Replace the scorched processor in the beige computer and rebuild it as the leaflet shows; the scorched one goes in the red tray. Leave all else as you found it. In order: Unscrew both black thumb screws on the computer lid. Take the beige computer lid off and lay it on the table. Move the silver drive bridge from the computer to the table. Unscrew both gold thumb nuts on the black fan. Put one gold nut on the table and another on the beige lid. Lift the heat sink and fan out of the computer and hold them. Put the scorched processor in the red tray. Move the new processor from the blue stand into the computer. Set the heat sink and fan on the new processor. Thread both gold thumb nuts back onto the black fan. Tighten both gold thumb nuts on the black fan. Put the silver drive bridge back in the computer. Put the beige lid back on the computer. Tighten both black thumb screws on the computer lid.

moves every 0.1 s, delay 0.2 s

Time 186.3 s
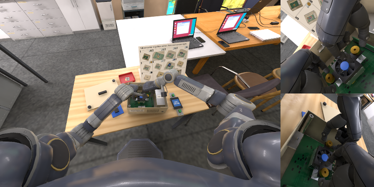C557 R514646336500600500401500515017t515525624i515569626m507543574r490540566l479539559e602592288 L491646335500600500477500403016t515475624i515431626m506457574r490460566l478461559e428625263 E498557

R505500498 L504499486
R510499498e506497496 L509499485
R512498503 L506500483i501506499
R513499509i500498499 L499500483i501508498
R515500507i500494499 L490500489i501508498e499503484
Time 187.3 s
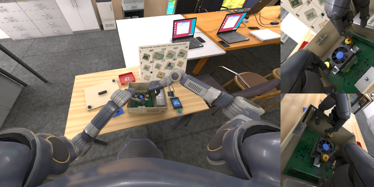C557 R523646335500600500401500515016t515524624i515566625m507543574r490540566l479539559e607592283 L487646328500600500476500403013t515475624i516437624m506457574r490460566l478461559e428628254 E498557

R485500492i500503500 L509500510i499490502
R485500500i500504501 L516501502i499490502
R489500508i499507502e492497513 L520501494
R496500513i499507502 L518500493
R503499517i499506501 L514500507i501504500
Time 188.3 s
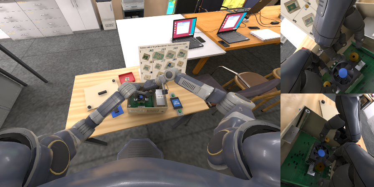C557 R512646339500600500401500515018t515525624i515571626m507543574r490540566l479539559e599591291 L493646337500600499477499403019t519477624i515430625m506457574r490460566l478461559e428623267 E498557

R496499481e506499495 L484499491t495495499
R496500481t504503500 L492500476t497495500
R509499485t505506500 L503499480t500499500
R522499492t503506499 L513499492
R518500504t500501500 L518500494
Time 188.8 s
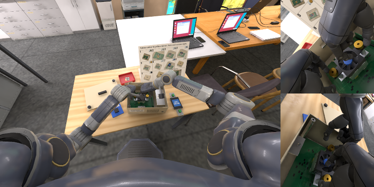C557 R512646332500600500401500515018t515524625i515569625m507543574r490540566l479539559e603592288 L488646332500600500477500403017t514475624i515429626m506457574r490460566l478461559e428626259 E498557

R506501514 L518501494i501505499
R503500517i500499500 L514501507i501507499
R504499517 L508499522i500506499
R491500513i500495500e490495514 L498499518i500501500
R477500506 L487499506
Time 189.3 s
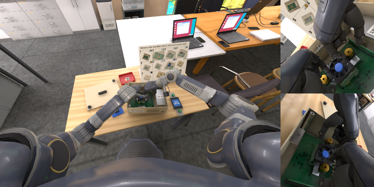C557 R518646338500600500401500515018t515525625i515572625m507543574r490540566l479539559e603592288 L495646336500600500477500403016t515475624i515432625m506457574r490460566l478461559e429623268 E498557

R482499494i500499500 L481499504i500499500
R493498484 L481499504e491500494
R496499480 L484499491t496495499
R496500481 L492500476t498495499
R508499486t504505499 L503499480t500499500
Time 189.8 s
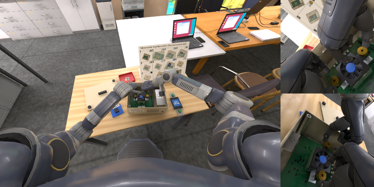C557 R511646335500600500401500515021t512520625i515568625m507543574r490540566l479539559e601591290 L488646337500600500477500403017t515476625i515431625m506457574r490460566l478461559e426624263 E498557

R522499493t502505499e514498486 L512499492
R518500504t500501500 L518500494
R506500513 L519500494i501505500
R503499517 L514500507i501507500
R504499517 L508500522i500506500
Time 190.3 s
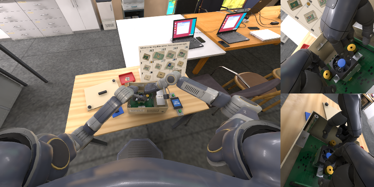C557 R516646334499600500401499514018t515525624i515571626m507543574r490540566l479539559e604591286 L493646331500600500477500403018t515475624i515428626m506457574r490460566l478461559e429626262 E498557

R491500513 L498499518i500501500
R477500506i500496500 L487499506
R482499494i500499500 L481499504i500499500e491500493
R495499485 L482499505
R504499487e508498493 L493499497t496495499i500499500
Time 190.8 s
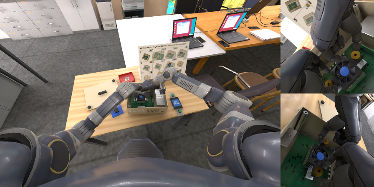C557 R511646339500600500401500515017t514524625i515568626m507543574r490540566l479539559e599591291 L491646338500600499477499403020t518480625i515432626m506457574r490460566l478461559e427623266 E498557

R508500493 L506500486t498494499
R507500497t503503499 L508499487t499496499
Rt501501500 L503499494t500499500
Lt501501500
hold
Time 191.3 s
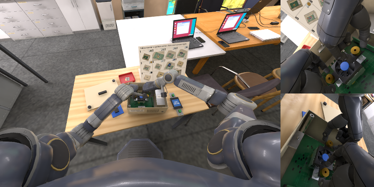C557 R514647335500600500401500515016t516525624i515568625m507543574r490540566l479539559e602591289 L491646335500600500477500403015t514474624i515431626m506457574r490460566l478461559e428625264 E498557

R500499500500497500500t500504500i500496500 L499500499500497500500t501497500i500505500
R500499500500485500500t500506500i500495500 L500500499500483500500t500496500i500506500
R500499499500475500500i500495500 L500500499500470500500t500496500i500506500
R499499499500482500500t499505500i500495500 L500499499500478500500t500496500i500506499
R499500499500494500500t499502500i500497500 L500499499500492500500t500496500i500502499
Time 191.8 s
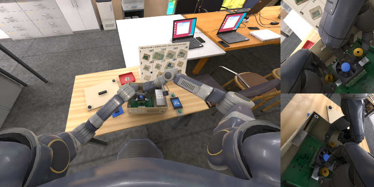C557 R514647336500600500400500494010t516530625i515564626m507543574r490540566l479539559e599591292 L491647335500600500501500400010t515471624i515435626m506457574r490460566l478461559e432625265 E498557

R499499499500499500500t500508497i501491497m500500499r500500499l500500499 L499499499
R499499498500501500500t502516494i503484494m500500497r500500497l500500497 L499499498501502500500i500505499
R500500499500510500500t503523491i504478491l501500497 L499499499500510500500t501490497i502514496m500500498r500500498l501499499e492500498
R500499499500520500500i504480492m500500497r500500497e511499491 L500500499500520500500t502482494i504522493m500500497r500500497l501500497
R500499499500529499500i503480492m500500497r500500497l501501498 L500500499500530500500t502479492i504524491m500500497
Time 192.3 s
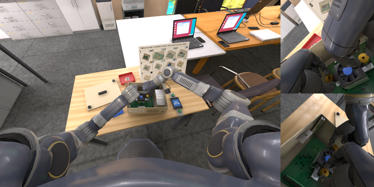C557 R514647335500600500400500495006t515532624i516561625m507544572r490540564l479539557e599591291 L491646335500600500502500400007t515469624i515437626m506457574r490460565l479461559e432625266 E498557

R500499498500536499500m500500497l501500498 L500499498500536500500t502479492m500500497r500500497l501500497
R500499498500539500500t503521493m500500497r500500497l500500498 L500499498500538500500t502479492m500500497r500500497e477491501
R500499498500538500500m500500497r500500497l500500498e501514486 L500499499500538499500m500500497l501499498
R500499498500536500500 L499499499500536499500m500500497r500500497l500500498
R500499499501531500500m500500497r500501497l500501498 L499499498500531500500
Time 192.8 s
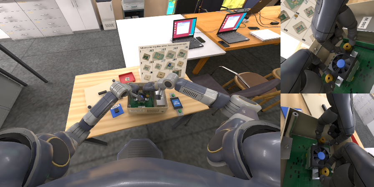C557 R514647335500600499417500556005t514532624i515561625m507544567r490540560l479539554e604593284 L491647335500600500440500420005t515468624i515439625m507456569r490460561l480461555e421622265 E498557

R500499499501519500500 L499499499500518500500m500500497r500499497l500500498
R500499499
Rt504521492m500501498r500501498l500501499 Lm500500497
L500499499500500500500m500500497r499499499l500499499
R500499499500502500500 L500499499500503500500
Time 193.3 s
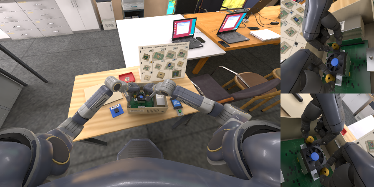C557 R514647335500600500438500578006t515532624i515561625m507544564r490541557l479540552e601601280 L491647335500600500420500441005t515468624i515439625m507456565r491459558l479460552e417618268 E498557

R499499499500514500500r499502499l500501499e491509500 L500499499500515500500
R499499499500525500500 L500499499500525500500m500499499r500499499l500499499
R499499499500519500500 L499499499500518500500
hold
L500499499500501500500
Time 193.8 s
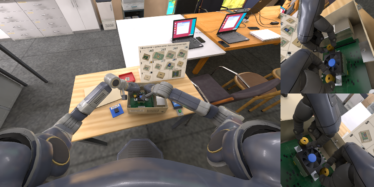C557 R514647336500600500459500591006t515532624i515561625m507545563r490543556l478542551e597606279 L491647335500600500407500463006t515468624i515439625m507456563r490458556l478459551e415614273 E498557

hold
hold
R500499499500515500500 L499499498500514500500
R500499499500527500500e478515504 L499499498500526500500
R499499499500520500500 L500499499500519499500
L500499499500507499500
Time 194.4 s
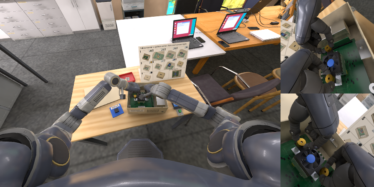C557 R514647336499600500474500596006t516532624i515561625m507545563r490543556l478542551e592610280 L491647335500600500403500477006t514468624i515439625m507455562r490458556l478459551e414611278 E498557

hold
L500499499
Rt503516495i503485495 Lt502484495i503517494r500499500
Rt501506499i501495499 Lt501494499i501506499
R500500499t500499500i500501500 L500500499t500501500i500499500r500501500
Rt500498500i499502500 Lt500502500i500498500r500501500
R500499499t500497500i499503500 L499500499500497501500t500503500i499497500
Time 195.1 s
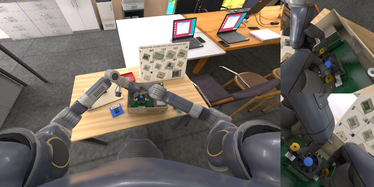C557 R514647336499600500485500599008t515531624i516562625m507545563r490543556l478542551e591610280 L491646335501600500401501489008t515469624i515438626m507455562r490457556l478459551e415610279 E498557

Rt500496500i500504500 L499500499500479501500t500504500i499496500
R500499499500497499500t500495500i500505500m500499505r500498504l500498504 L500500499500460501500t501505500i500494500m500501505r500500503l500500503
R500499499500479499500m500499504l500499503 L500499498500451500500i500494499m500501504r500501504l500501503
R500500499500460500500m499500506r500498507l501498506 L500499499501450500500t500502500m500501508r500501508l501502506
R501500499500453501500m499500506r500500504e534462507 L501499499501452500500i500499500m499500506l500501503e522518482
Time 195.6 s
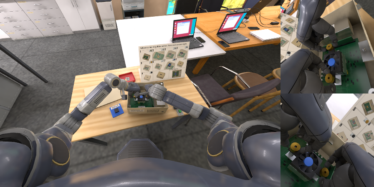C557 R514646336501600500471500596016t515525624i515568625m507544566r490542559l478541553e594608280 L491647335500600499419499442016t515475624i515431625m507456566r490459559l478459553e417617269 E498557

R501500499499453501500m500500503r500500502l500500503 L502499499500454500500m499500506l500500503
R501499500500456500500m500500502r500500502l500500502 L500499500500456501500m500500502r500500502l500500502
R500499501500460501500m500500502r500500502 L499500500500459501500m500500502
R500499500500461501500 L499500499500466501500i500501500m500500502r500500501
R500498500500459501500m500500502r500500502l501500501 L500500498500481500500l500500501
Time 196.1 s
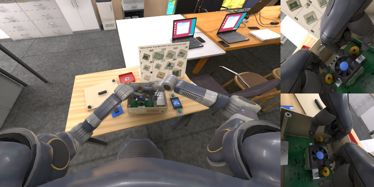C557 R514647336501600499409501542017t515525624i515569625m506544571r490541564l478540558e605589287 L491646335501600500491500400017t515476624i515430625m506457572r490459565l478460558e429625265 E498557

R499498500500459501500m500500502
R498498499500472501500 L499500499500499500500l500500501
Rr500499501l500499501
hold
hold
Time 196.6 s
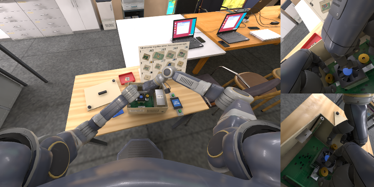C557 R514646336500600499401500488017t515525624i515569625m506543574r490541566l479539559e599588294 L491646335501600500508500400017t515476624i515430626m506457574r490459566l478460559e433625266 E498557

hold
R500500499t500503500i500497500 L500500500t500497500i500504500
R500501499t500507500i500492500 Lt500490500i500505500
Rt501506499i501494499r500500499l501501499 Lt500495500i500505500
Rt500502500i500498500r501500500l501500500 Lt500496500i500506500
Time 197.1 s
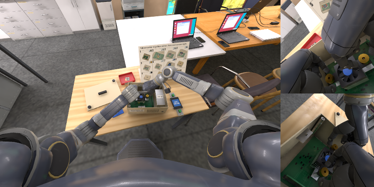C557 R514647336500600500401500489013t515527624i515567625m506543574r490540566l478539560e599588294 L491647335501600500508500400013t515473624i515433626m506457574r490459566l478460559e433624267 E498557

R500499498t500503500i499500500r501500500 Lt500501500i500506500
R500499498500501500500i499502500 L500499499500502500500t500498499i500503499
R500499499500509500500r499500500 L500499499500510500500t501489497i501510496m500500498r500500499l501500499e493498499
R499500499500519500500t500503499i500495499 L500500499500519500500t502481494i503518493m500500497r500500497l501500497
R500500499501529500500t501511497i502487497m500500498r499500498l500501498 L499499498500529500500t503477492i504521492
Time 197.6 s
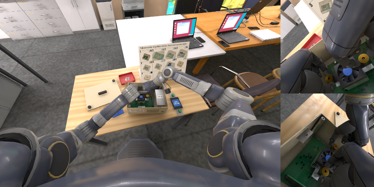C557 R514647335500600499400500494009t515531624i515565625m506544574r491540566l479539560e600588292 L491647335500600500501500400007t515469624i515438625m506457574r490459566l478460559e431624266 E498557

R500499498501535500500t502518494i503480494m500500497r500500497l500500497 L500499498500535500500t502478492m500500497r500500497e480496495
R500499498500534500500t502518494m500500497l501500497 L500499499501534500500m500500497r500500497l500500498
R499499499499530500500t503519493i504480492m500500497r500500497l501500497 L500499499501530499500m500500497l500500498
R499499499500518500500t503520493i504479492m500500497r500500497 L500499499500518499500m500500497r500500497l500499498
Rm500500497l500500498
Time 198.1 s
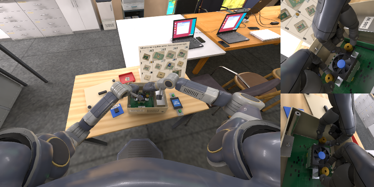C557 R515647336500600500414500550006t515533624i515562625m506544571r490540563l479539556e606589286 L492647335500600500446500416005t514467624i517439625m506457569r490460561l479460555e422622264 E498557

R500499499500501500500m500500497r500500497l500500498 Lt505479493m500500497r500500497l500499498
Rt503517494i501484494m500500497l500501498
R500499498500502500500t502510497i500491497m500500497r500501497l500501498 L500499499500502500500t505479492m500500497r499499498l500499498
R500500498500514500500t502508498i500492498m500500497l500501498 L500499499500514500500
R500500499500525500500i501492498m500500497r500501498l500501498e493517494 L500499499500525500500
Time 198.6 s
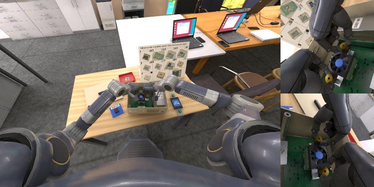C557 R514647335500600500419500558006t515532624i515563625m507544566r490540558l479540553e606590285 L491647335500600500438500421005t514468624i517439625m506457565r490459557l478459552e421621265 E498557

R499499499500519500500t502509497i501490497m500501498r500501498 L500499499500519500500m500499499r500499499l500500499
Rt502512496i502488496l500501499
Rt502513496i502487496m500501499r500502499
R500499499t503516495i503485495
L500499499501502500500
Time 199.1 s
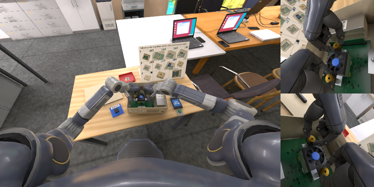C557 R514647335500600500433500574007t515532624i515562625m507545563r490542556l478541551e604595283 L491647335500600500423500436005t515468624i517439625m506456563r490458556l478459551e417618268 E498557

Rt503516495r499501500 L500499499500515500500
Rt502514496i501487496 L500499499500525500500e489484519
Rt502516495i501485495 L500499499500518499500
Rt502513496i501488496 L500498499500507499500
hold
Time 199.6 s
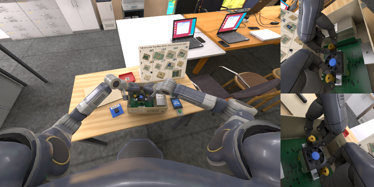C557 R514647335500600500433500574007t515532624i515562625m507545563r490543556l478542551e604595283 L491646335500600500409500458005t515468624i517439625m506456563r490458556l478459551e414614273 E498557

hold
Rt502510498i501492498 L500499499500514500500t505478492m500499499r500499499
L500499499500526500500
Ri501491498 L501499499500519500500
L500499498500507500500
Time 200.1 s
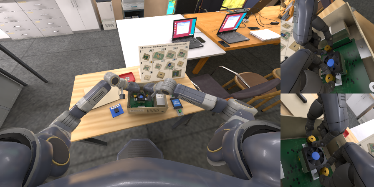C557 R514646336500600500433500574007t515532624i515563625m507545563r490543556l478542551e604595283 L491646335500600500403500478006t517468624i517439625m506455563r490457556l478459551e414611277 E498557

Rt502511496i502490497 L500498498
Rt502512496i502489497
Rt501509497i501492497 L500499498t501483495i501515495
Rt500503499i500497499 Lt500494499i500505499
R500500498t500499500i500501500 L500500498t500501500i500499500
R500500499t500498500i500502500 Lt501502500i501498500
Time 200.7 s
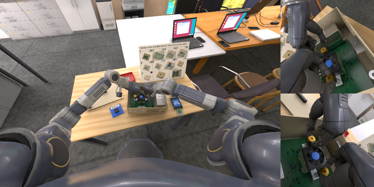C557 R514646335500600500433500574008t515532624i515563625m507545562r490543556l478542551e604595283 L491646335500600500401500484007t516468624i516438625m506455562r490457556l478459551e414610278 E498557

R500499499500498500500t500496500i500503500 L500499499t501503500i501497500
R500500499500484500500t500495500i499504500 L500499499500498500500t501504500i501496500
R500500499500470499500t500495500i500505500m500499505r500498503l500499504 L499499500500496500500t499505500i499495500m500501505r500502504l500501504
R500499500500464500500i500503500m500499506r500499503l500499503 Lm500502507r500501504l500501503
R500499500500464500500m500500506r500498507l501498506 Lt498502500m500501508r500502507l501502506
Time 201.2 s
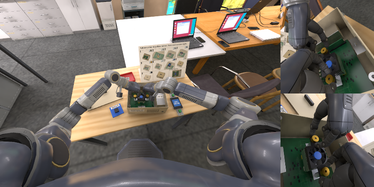C557 R514647335501600500418501557015t515526624i515568625m507545563r490543557l478541552e606588287 L491646335500600500402500481014t517474624i517433625m506455563r490458556l478459552e414610278 E498557

R500499500500462500500m500500506r500500504l501499503 Li499499500m500501507l501500503
R499499499500460501500m500500505r500500504l500500503 Lm500500505r500500504l500500503
R498499498500468502500m500499504r500500502l500500502 Lm500500502r500500502l500500502
R499499498500484501500m499500502r500500502 Lm500500502r500500502
Rm499500502r500500502 Lr500500502
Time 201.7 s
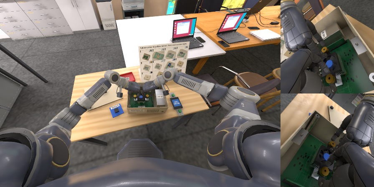C557 R514647335500600500400500492017t515525624i515569625m507544573r490541563l478540558e600586294 L491646335500600500402500480017t515476624i515431625m506457573r490459564l478460557e414610278 E498557

Rl501500501 Lr500500502l501500501
Rm500500501r500499501
Rt500508500i500492500r500499501
R500500499t500503500i500497500 L500500499l500501501
Rt501510498i501490498m500500498r500500499l500500499
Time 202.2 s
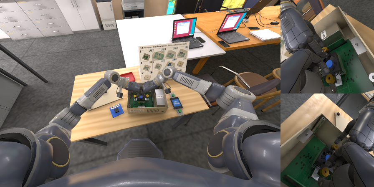C557 R514646335500600500401500488015t515526624i515568625m506543574r490541566l479539559e600586294 L491646335500600500402500481017t515476624i515431625m506457574r490459566l479460559e414610278 E498557

Rt500504500i500495500m500501500r500500501l500500501
R500499499t500502500i500496500m500500501
Rt500503499i500496499m500500501r500499500l501500500
R500499499500505500500t501512496i502488495m500500497r500500497l500500497
R500499499500514500500t502520493i504480492m500500497l501500497
